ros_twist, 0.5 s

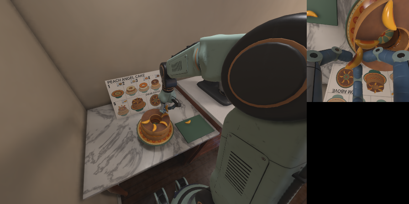R 404 -45 193, 0 -1 -100, 39 92 -1, 19, tips 0 -19 132, 15 9 132, -14 8 131. Base. Camera 50 179 650, 67 -27 -69, -38 -93 0

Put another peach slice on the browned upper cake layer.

twist: {linear: {x: 0.054, y: 0.090, z: -0.060}, angular: {x: 0.01, y: 0.00, z: -0.15}}
gripper: {position: 0.016}
thumb: {thumb_x: 0.000, thumb_y: 0.000, thumb_z: 0.000}
index: {index_x: 0.000, index_y: 0.000, index_z: 0.000}
middle: {middle_x: 0.000, middle_y: 0.000, middle_z: 0.000}
cmd_vel: {linear: {x: 0.000, y: 0.000}, angular: {z: 0.000}}
